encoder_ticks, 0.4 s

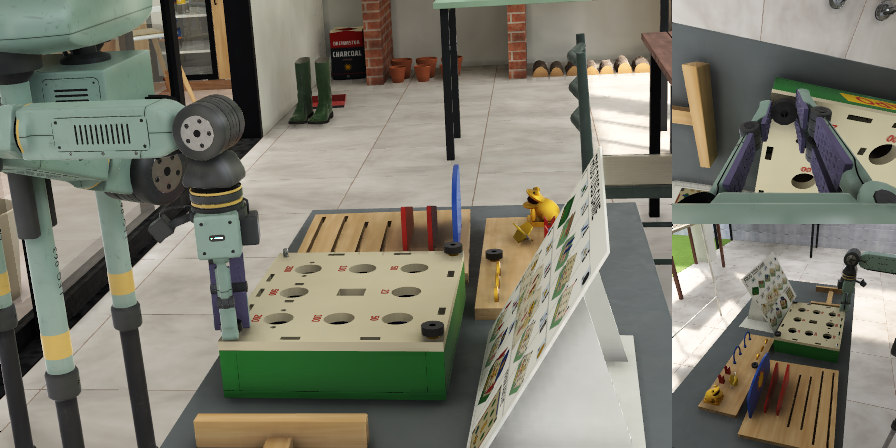R joints 115 110 -83 107 -69 91 162, 472 -393 102, 0 0 -100, -20 98 0, 25. Torso joints 563. Base. Camera 876 -1640 611, -20 94 -29, 98 18 -7
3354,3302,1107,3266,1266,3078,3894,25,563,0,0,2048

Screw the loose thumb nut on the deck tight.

3355,3306,1108,3265,1271,3078,3925,40,563,0,0,2048
